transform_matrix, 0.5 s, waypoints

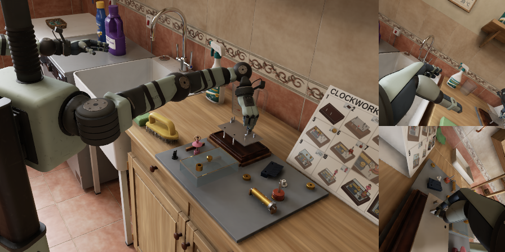R 560 -449 102, -1 0 -100, -73 -69 1, 0, tips 10 35 103, 15 40 105, 5 38 52, -9 36 47. L 534 201 271, 19 -97 -15, -98 -19 0, 81, tips 13 10 103, 18 -89 104, 3 -89 105, -11 -90 102. Base. Camera -514 -808 761, 75 42 -51, 50 -86 3
right matrix: 0.687 -0.727 -0.007 0.560 -0.727 -0.687 -0.004 -0.449 -0.002 0.008 -1.000 0.102; gripper: 0.000; thumb: 0.010 0.035 0.103; index: 0.015 0.040 0.105; middle: 0.005 0.038 0.052; ring: -0.009 0.036 0.047
left matrix: 0.033 -0.982 0.188 0.534 -0.145 -0.191 -0.971 0.201 0.989 0.005 -0.148 0.271; gripper: 0.081; thumb: 0.013 0.010 0.103; index: 0.018 -0.089 0.104; middle: 0.003 -0.089 0.105; ring: -0.011 -0.090 0.102
base: 0.000 0.000 0.000

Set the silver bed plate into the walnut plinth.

right matrix: 0.684 -0.729 -0.007 0.560 -0.729 -0.684 -0.004 -0.449 -0.002 0.008 -1.000 0.098; thumb: 0.017 0.061 0.089; index: 0.020 0.014 0.087; ring: -0.009 0.035 0.048
left matrix: 0.033 -0.982 0.188 0.535 -0.145 -0.191 -0.971 0.201 0.989 0.005 -0.148 0.271
